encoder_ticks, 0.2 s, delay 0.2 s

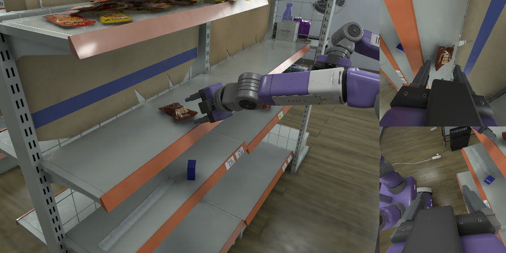R joints 68 43 103 92 -17 78 -56, 412 -151 377, 5 79 -62, 100 -6 0, 94. L joints -41 42 -49 76 51 22 42, 703 90 339, 82 -20 -53, 51 -13 85, 58. Torso joints 21. Camera 272 755 730, 49 -72 -49, -83 -56 1
2825,2542,3215,3094,1854,2934,1411,94,1584,2525,1488,2911,2633,2300,2531,58,21

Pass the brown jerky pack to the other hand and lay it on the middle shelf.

2825,2542,3214,3094,1854,2933,1411,94,1481,2462,1382,2930,2554,2372,2614,94,21
